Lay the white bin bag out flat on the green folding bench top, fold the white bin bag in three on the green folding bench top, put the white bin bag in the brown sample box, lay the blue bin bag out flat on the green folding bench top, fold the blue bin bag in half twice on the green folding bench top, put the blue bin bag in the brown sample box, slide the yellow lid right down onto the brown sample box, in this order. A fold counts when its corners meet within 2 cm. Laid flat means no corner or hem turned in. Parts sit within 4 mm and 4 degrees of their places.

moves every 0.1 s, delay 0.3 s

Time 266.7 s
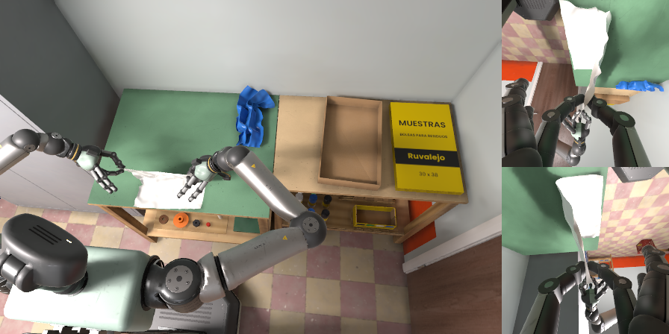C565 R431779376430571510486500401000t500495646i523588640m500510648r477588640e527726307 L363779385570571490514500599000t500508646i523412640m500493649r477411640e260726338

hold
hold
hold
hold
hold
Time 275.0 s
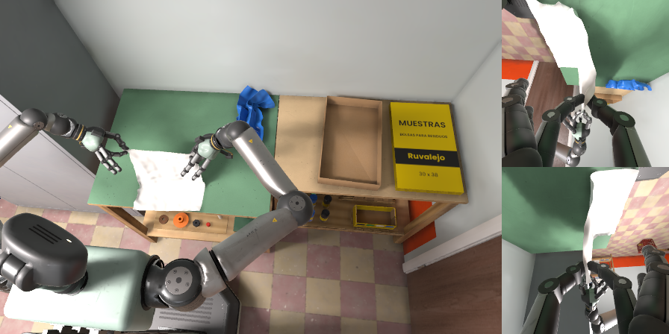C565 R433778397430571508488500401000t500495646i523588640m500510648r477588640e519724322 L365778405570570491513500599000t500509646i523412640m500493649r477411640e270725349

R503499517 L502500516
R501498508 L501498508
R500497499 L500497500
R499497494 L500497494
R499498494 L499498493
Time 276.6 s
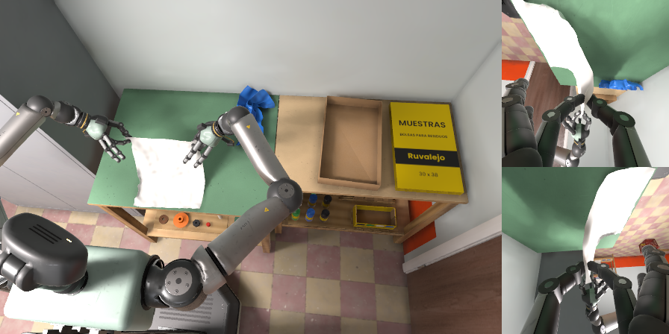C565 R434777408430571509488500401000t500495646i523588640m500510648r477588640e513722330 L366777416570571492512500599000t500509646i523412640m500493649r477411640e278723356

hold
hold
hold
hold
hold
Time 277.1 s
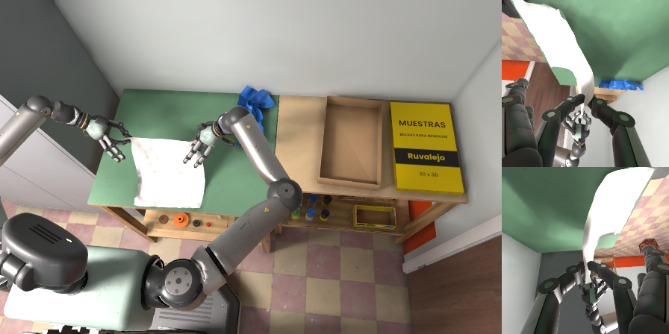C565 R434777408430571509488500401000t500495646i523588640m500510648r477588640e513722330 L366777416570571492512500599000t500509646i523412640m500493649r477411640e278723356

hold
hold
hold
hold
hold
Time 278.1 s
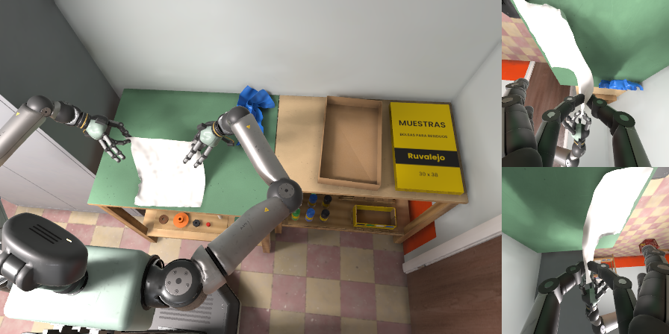C565 R434777408430571509488500401000t500495646i523588640m500510648r477588640e513722330 L366777416570571492512500599000t500508646i523412640m500493649r477411640e278723356

hold
R500499502 L500499502
R501500506500500499500 L501499506
R501500512500500498500 L502500512500500502500
R502500517500500497500 L503501517500500503500
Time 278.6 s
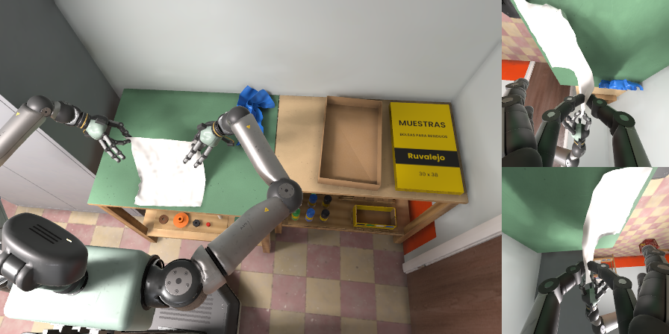C565 R434777408430571509488500401000t500495646i523588640m500510648r477588640e513722330 L366777416570571492512500599000t500508646i523412640m500493649r477411640e278723356

R503500521499500496500 L503501520500500503500
R502500520499500497500 L503500520501500504500
R501500515500500498500 L502500515501500503500
R501500509501500498500 L502499508
R500498500 L500499500
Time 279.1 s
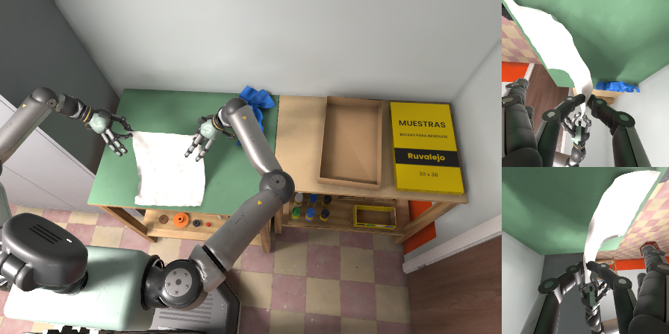C565 R435778416433574508488500401000t500495646i523588640m500510648r477588640e506719337 L367778424568573492512500599000t500508646i523412640m500493649r477411640e287720361

R498498491500500500500 L499499492
R498499482500500502500 L497499482500500499500e485502493
R497499474 L497498474500500497500
R496498467501500503500 L495497467500500497500t500493497
R495499463501500504500 L494498463499500497500t500494497
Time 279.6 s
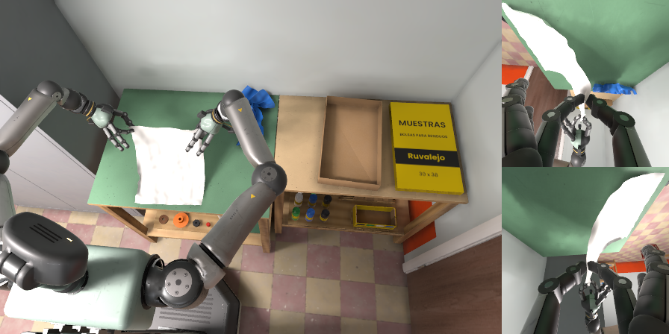C565 R435778420434575508488500401000t500495646i523588640m500510648r477588640e503718340 L367778428566575492512500599000t500508646i523412640m500493649r477411640e291718364

R496501462500500503500 L495500462499500497500
R496503462500500502500t500507497m500488495r500499501 L495503463500500497500t500493497i500501501m500513494r500501500
R495505463m500490496e517505478 L494506463t500494498m500512495
R495508464r500499500e514503479 L494508464
R495510466r500501499 L495510466i500499500
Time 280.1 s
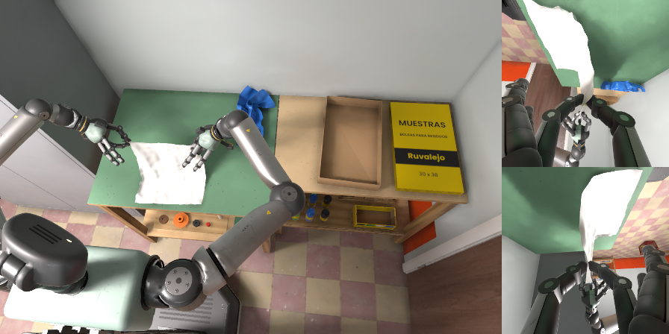C565 R433778402431572509488500401000t500495646i523588640m500510648r477588640e515723327 L365778411569572492512500599000t500508646i523412640m500493649r477411640e274723353

R495514466r500501499 L495513467
R496517469 L495516468
R496518471 L496518470i500499499
R496519473 L496519473
R497520475 L496520476
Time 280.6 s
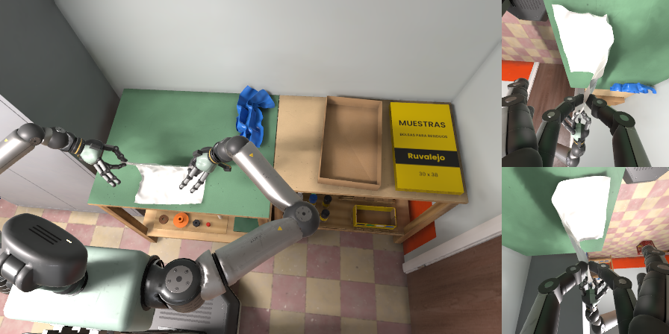C565 R430783383430571509488500401000t500495646i523588640m500510648r477588640e524727314 L363783392570571492512499599000t500508646i523412640m500493649r477413640e263727341

R497522479 L496522479i500501500
R498522484 L497522484r500499500
R499521489 L499520489
R499519493 L499519493
R500513496 L499513497
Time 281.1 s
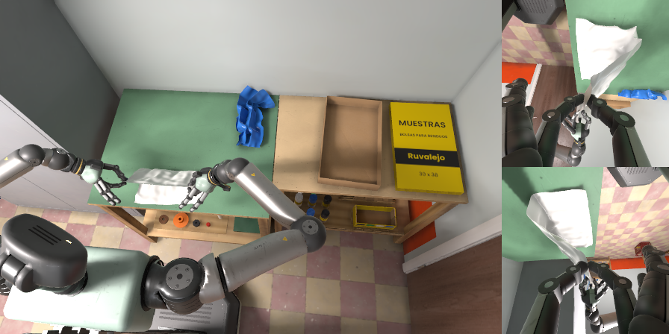C565 R428794369430571509488500401000t500495646i523588640m500510648r477588640e527731305 L361794378570571492512500599000t500508646i523411639m500493649r477412640e257731332

R500507498 L499508498
R500503499
hold
hold
hold
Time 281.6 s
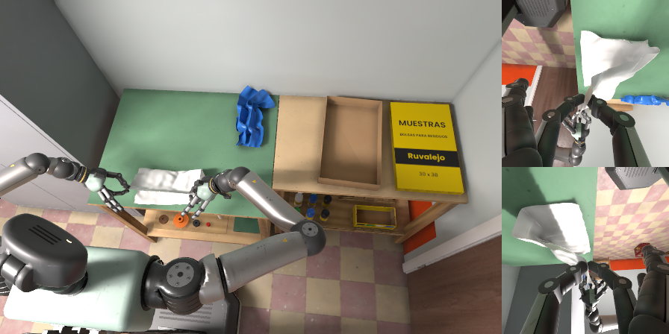C565 R428803366430571509488500401000t500495646i523588640m500510648r477588640e527734304 L360803374570571492512500599000t500508646i523412640m500493649r477411640e256733330

hold
hold
R500499500
hold
hold
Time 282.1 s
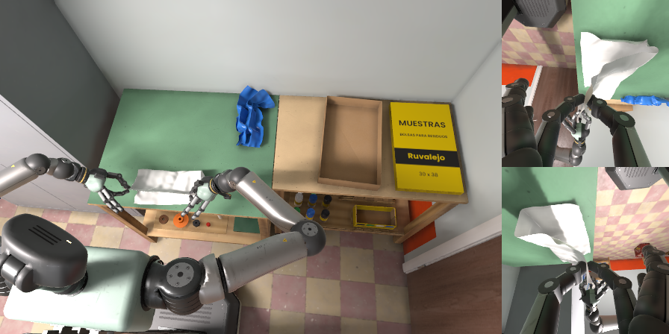C565 R428803366430571509488500401000t500495646i523588640m500510648r477588640e527734304 L360803374570571492512500599000t500508646i523412640m500493649r477411640e256733330

hold
hold
hold
hold
hold
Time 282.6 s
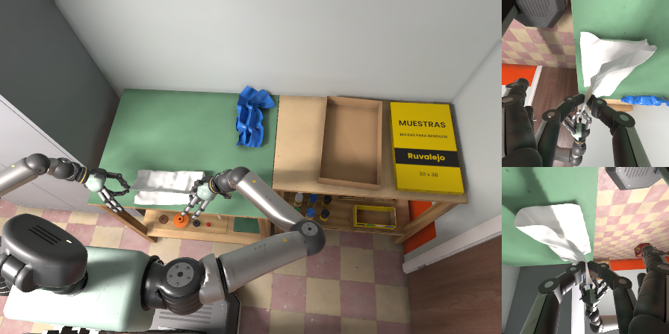C565 R428803366430571509488500401000t500495646i523588640m500510648r477588640e527734304 L360803374570571492512500599000t500508646i523412640m500493649r477411640e256733330

hold
hold
hold
hold
hold
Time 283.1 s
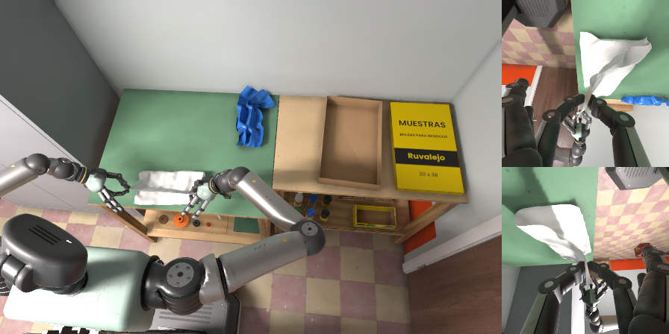C565 R428803366430571509488500401000t500495646i523588640m500510648r477588640e527734304 L360803374570571492512500599000t500508646i523412640m500493649r477411640e256733330

hold
hold
hold
hold
hold
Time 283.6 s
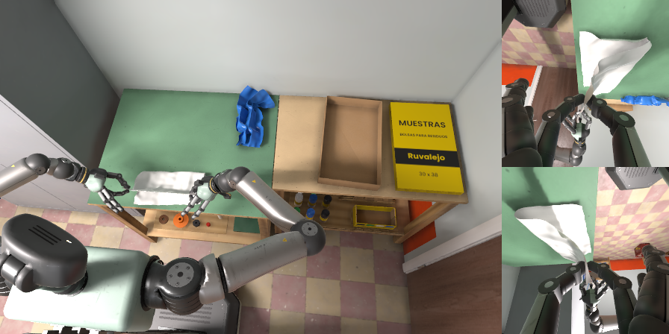C565 R428803366430571509488500401000t500495646i523588640m500510648r477588640e527734304 L360803374570571492512500599000t500508646i523412640m500493649r477411640e256733330

hold
hold
hold
hold
hold
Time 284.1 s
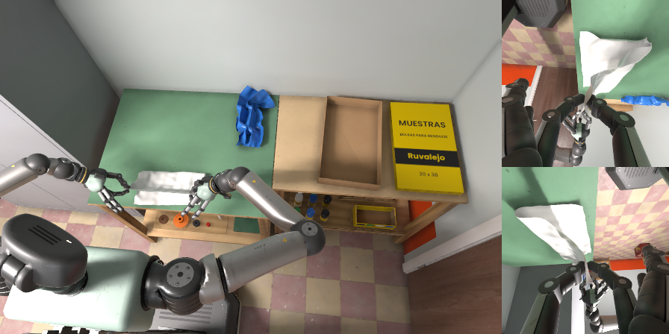C565 R428803366430571509488500401000t500495646i523588640m500510648r477588640e527734304 L360803374570571492512500599000t500508646i523412640m500493649r477411640e256733330

hold
hold
hold
hold
hold
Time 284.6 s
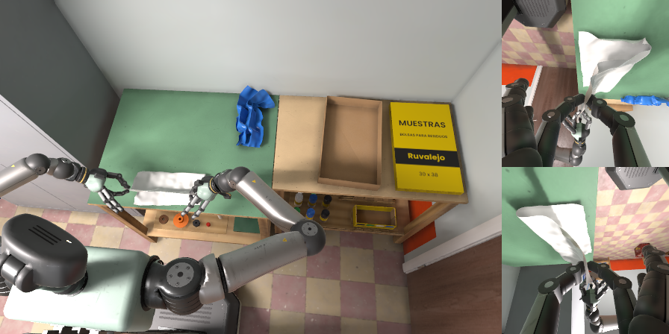C565 R428803366430571509488500401000t500495646i523588640m500510648r477588640e527734304 L360803374570571492512500599000t500508646i523412640m500493649r477411640e256733330

hold
hold
hold
hold
hold
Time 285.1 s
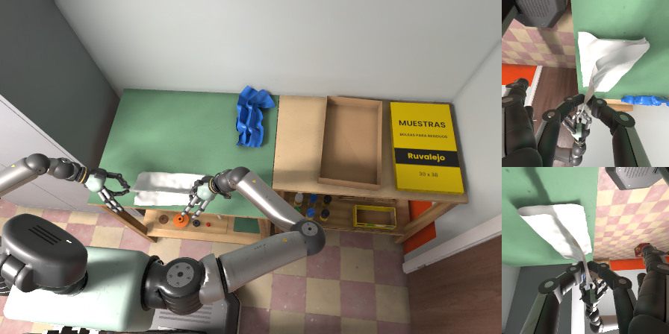C565 R428803366430571509488500401000t500495646i523588640m500510648r477588640e527734304 L360803374570571492512500599000t500508646i523412640m500493649r477411640e256733330

hold
hold
hold
hold
hold
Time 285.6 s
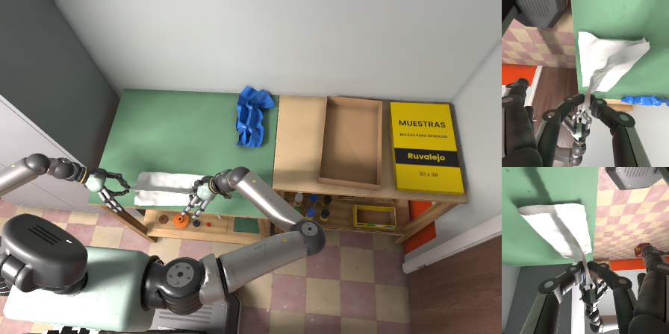C565 R428803366430571509488500401000t500495646i523588640m500510648r477588640e527734304 L360803374570571492512500599000t500508646i523412640m500493649r477411640e256733330

hold
hold
hold
hold
hold
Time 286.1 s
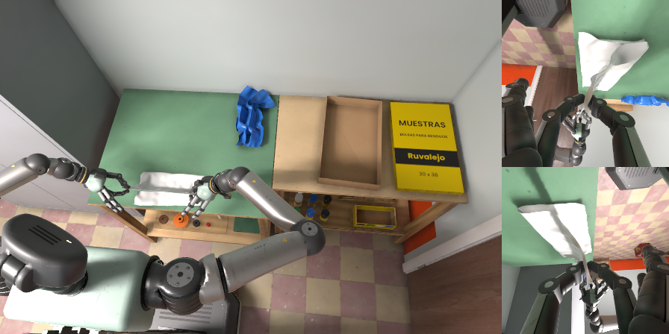C565 R428803366430571509488500401000t500495646i523588640m500510648r477588640e527734304 L360803374570571492512500599000t500508646i523412640m500493649r477411640e256733330

hold
hold
hold
hold
hold
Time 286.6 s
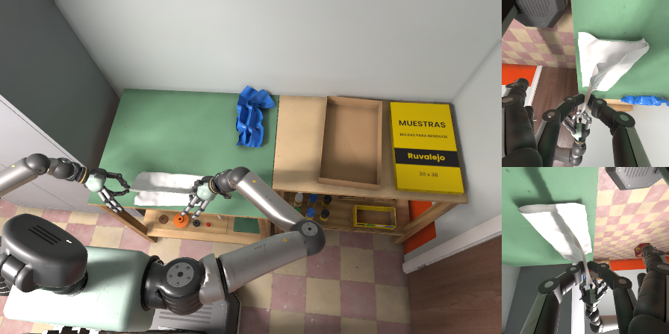C565 R428803366430571509488500401000t500495646i523588640m500510648r477588640e527734304 L360803374570571492512500599000t500508646i523412640m500493649r477411640e256733330

hold
hold
hold
hold
hold
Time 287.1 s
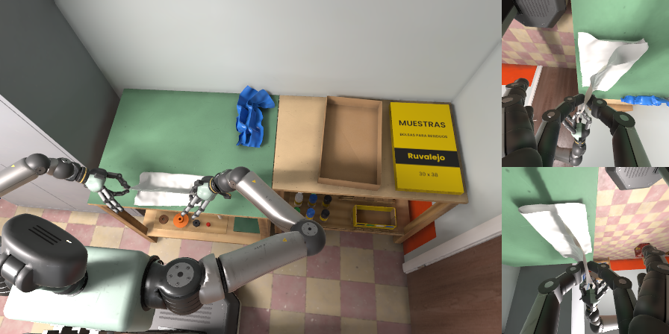C565 R428803366430571509488500401000t500495646i523588640m500510648r477588640e527734304 L360803374570571492512500599000t500508646i523412640m500493649r477411640e256733330

hold
hold
hold
hold
hold
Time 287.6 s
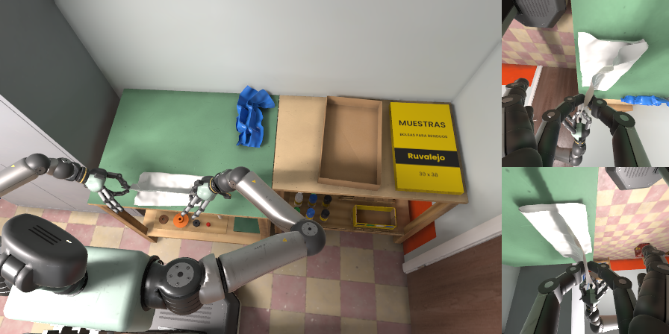C565 R428803366430571509488500401000t500495646i523588640m500510648r477588640e527734304 L360803374570571492512500599000t500508646i523412640m500493649r477411640e256733330

hold
hold
hold
hold
hold
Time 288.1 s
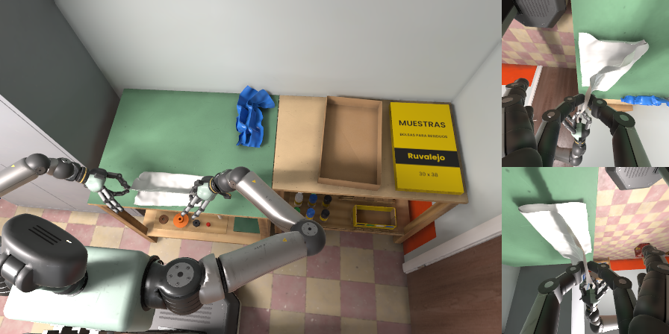C565 R428803366430571509488500401000t500495646i523588640m500510648r477588640e527734304 L360803374570571492512500599000t500508646i523412640m500493649r477411640e256733330

hold
hold
hold
hold
hold
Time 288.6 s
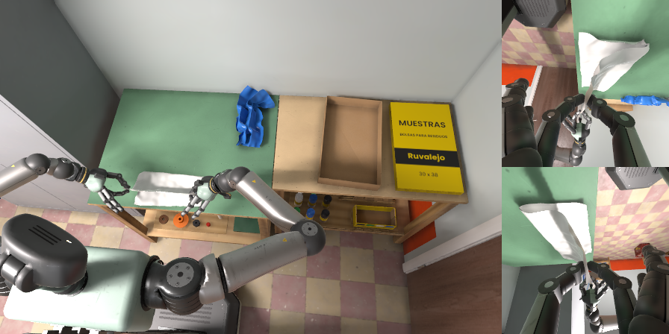C565 R428803366430571509488500401000t500495646i523588640m500510648r477588640e527734304 L360803374570571492512500599000t500508646i523412640m500493649r477411640e256733330

hold
hold
hold
hold
hold
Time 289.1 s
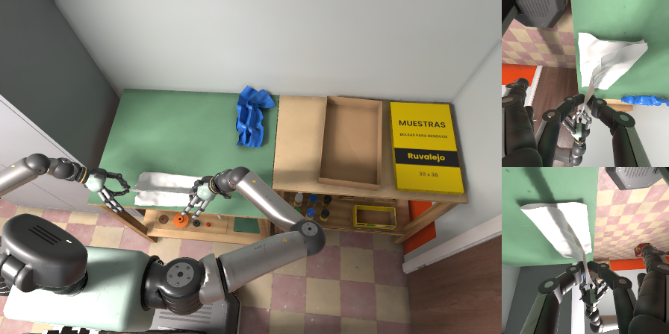C565 R428803366430571509488500401000t500495646i523588640m500510648r477588640e527734304 L360803374570571492512500599000t500508646i523412640m500493649r477411640e256733330

hold
hold
hold
hold
hold
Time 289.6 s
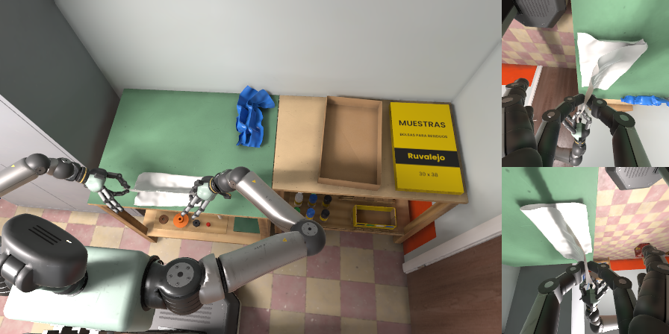C565 R428803366430571509488500401000t500495646i523588640m500510648r477588640e527734304 L360803374570571492512500599000t500508646i523412640m500493649r477411640e256733330

hold
hold
hold
hold
hold
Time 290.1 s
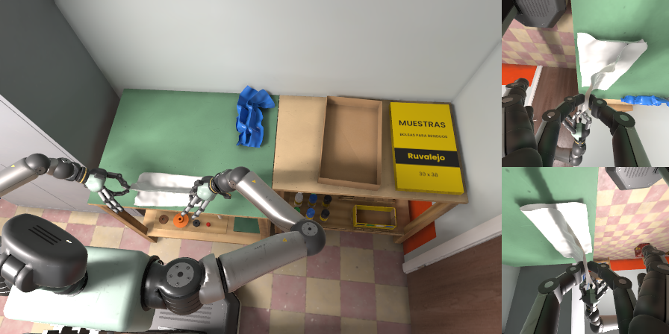C565 R428803366430571509488500401000t500495646i523588640m500510648r477588640e527734304 L360803374570571492512500599000t500508646i523412640m500493649r477411640e256733330

hold
hold
hold
hold
hold
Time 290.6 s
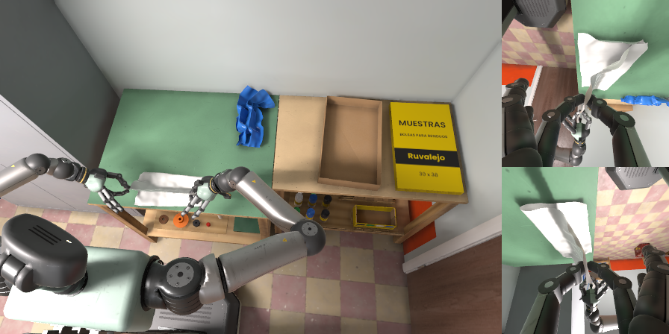C565 R428803366430571509488500401000t500495646i523588640m500510648r477588640e527734304 L360803374570571492512500599000t500508646i523412640m500493649r477411640e256733330

hold
hold
hold
hold
hold
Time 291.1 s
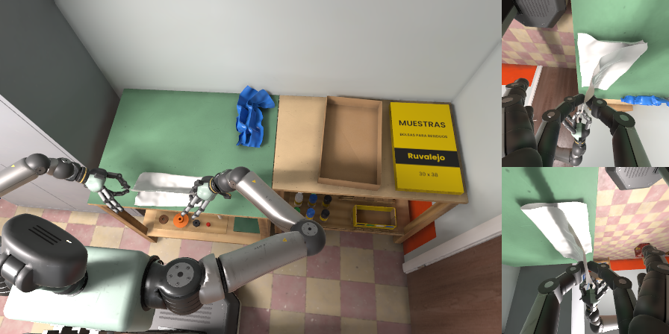C565 R428803366430571509488500401000t500495646i523588640m500510648r477588640e527734304 L360803374570571492512500599000t500508646i523412640m500493649r477411640e256733330

hold
hold
hold
hold
hold
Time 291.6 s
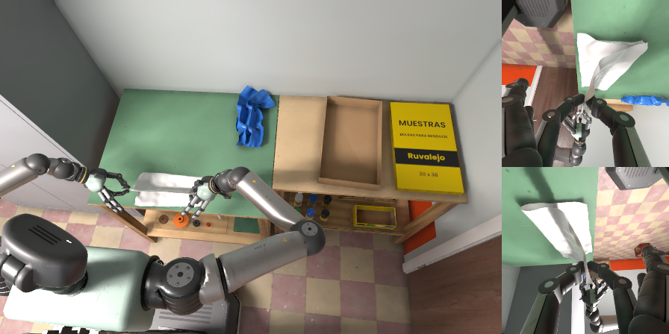C565 R428803366430571509488500401000t500495646i523588640m500510648r477588640e527734304 L360803374570571492512500599000t500508646i523412640m500493649r477411640e256733330

hold
hold
hold
hold
hold
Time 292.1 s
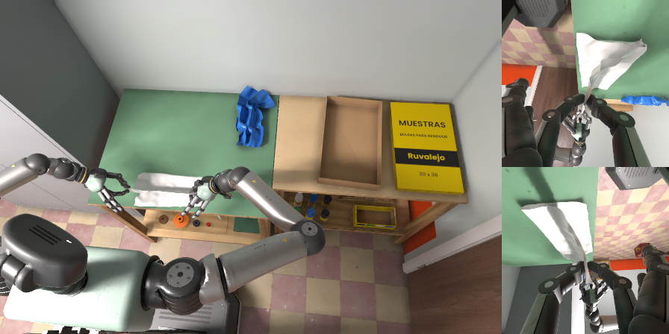C565 R428803366430571509488500401000t500495646i523588640m500510648r477588640e527734304 L360803374570571492512500599000t500508646i523412640m500493649r477411640e256733330

hold
hold
hold
hold
hold
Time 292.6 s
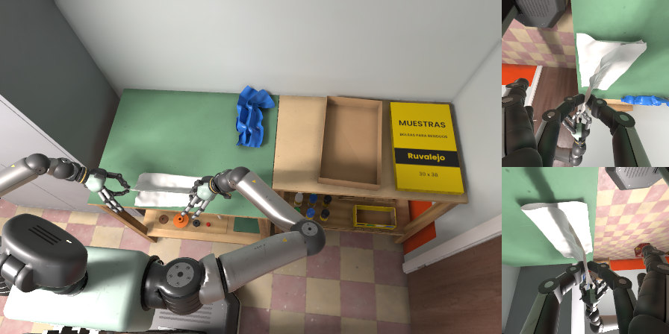C565 R428803366430571509488500401000t500495646i523588640m500510648r477588640e527734304 L360803374570571492512500599000t500508646i523412640m500493649r477411640e256733330

hold
hold
hold
hold
hold
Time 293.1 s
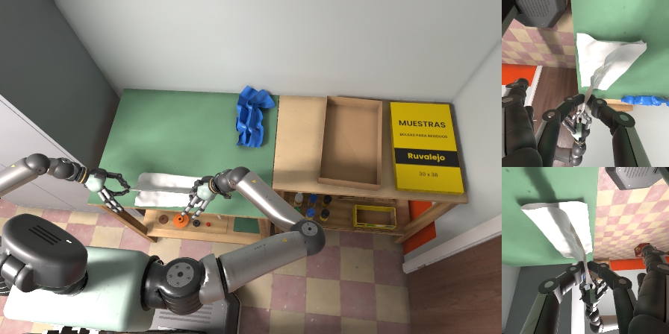C565 R428803366430571509488500401000t500495646i523588640m500510648r477588640e527734304 L360803374570571492512500599000t500508646i523412640m500493649r477411640e256733330

hold
hold
hold
hold
hold
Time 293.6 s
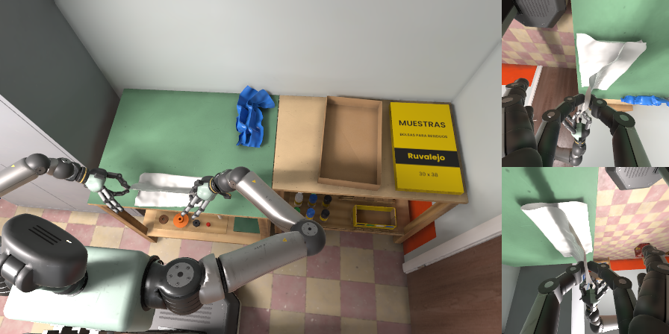C565 R428803366430571509488500401000t500495646i523588640m500510648r477588640e527734304 L360803374570571492512500599000t500508646i523412640m500493649r477411640e256733330

hold
hold
hold
hold
hold
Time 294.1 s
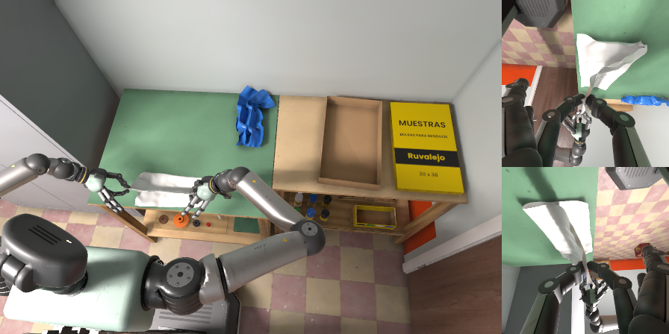C565 R428803366430571509488500401000t500495646i523588640m500510648r477588640e527734304 L360803374570571492512500599000t500508646i523412640m500493649r477411640e256733330

hold
hold
hold
hold
hold
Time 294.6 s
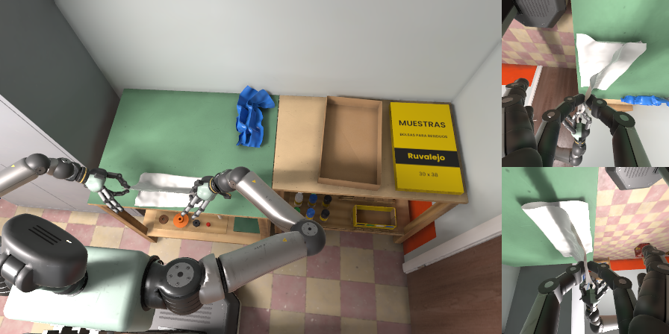C565 R428803366430571509488500401000t500495646i523588640m500510648r477588640e527734304 L360803374570571492512500599000t500508646i523412640m500493649r477411640e256733330

hold
hold
hold
hold
hold
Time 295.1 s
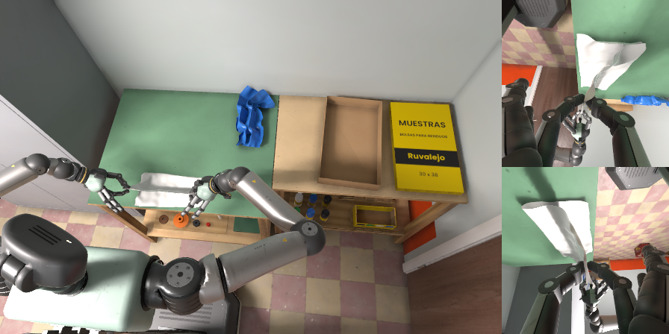C565 R428803366430571509488500401000t500495646i523588640m500510648r477588640e527734304 L360803374570571492512500599000t500508646i523412640m500493649r477411640e256733330

hold
hold
hold
hold
hold
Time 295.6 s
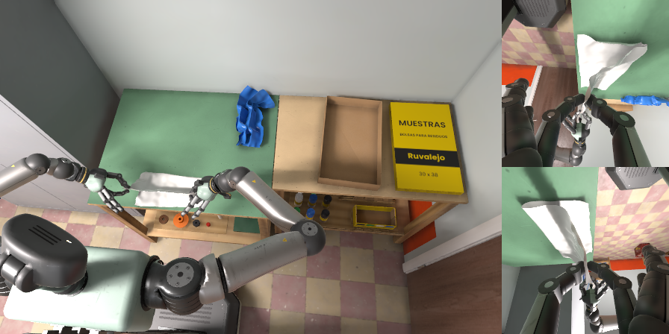C565 R428803366430571509488500401000t500495646i523588640m500510648r477588640e527734304 L360803374570571492512500599000t500508646i523412640m500493649r477411640e256733330

hold
hold
hold
hold
hold
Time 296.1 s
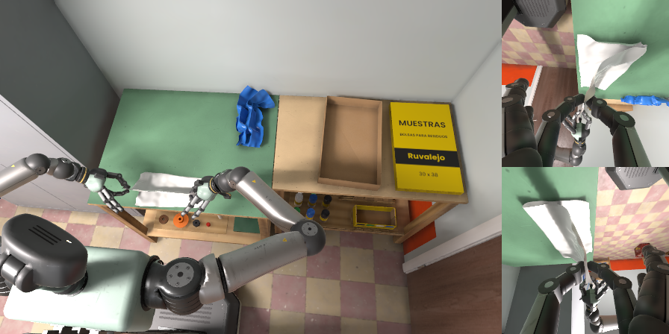C565 R428803366430571509488500401000t500495646i523588640m500510648r477588640e527734304 L360803374570571492512500599000t500508646i523412640m500493649r477411640e256733330

hold
hold
hold
hold
hold
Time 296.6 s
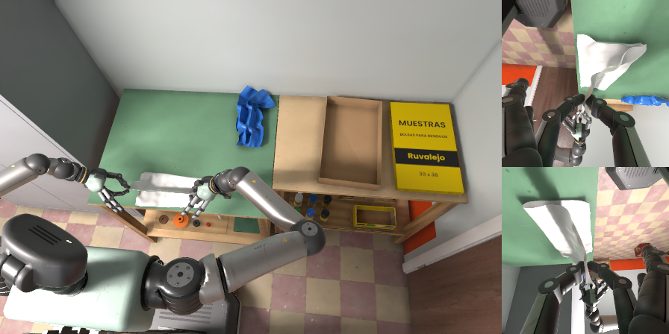C565 R428803366430571509488500401000t500495646i523588640m500510648r477588640e527734304 L360803374570571492512500599000t500508646i523412640m500493649r477411640e256733330

hold
hold
hold
hold
hold
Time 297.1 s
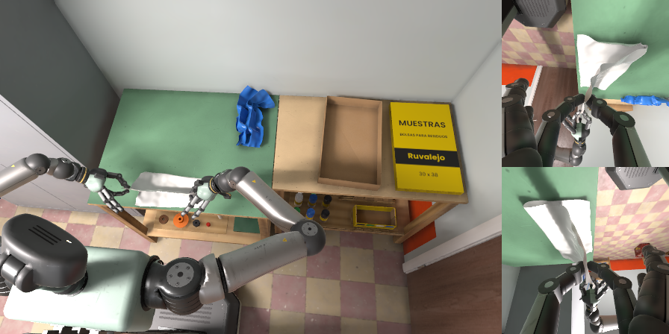C565 R428803366430571509488500401000t500495646i523588640m500510648r477588640e527734304 L360803374570571492512500599000t500508646i523412640m500493649r477411640e256733330

hold
hold
hold
hold
hold
